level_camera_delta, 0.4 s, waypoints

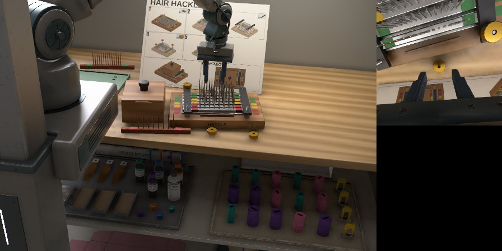R 98 657 1463, 0 100 0, -98 0 17, 44. Base. Camera 716, 1 49 87, 100 -2 0

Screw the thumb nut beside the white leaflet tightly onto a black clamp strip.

R501545498500500500500 B500500500
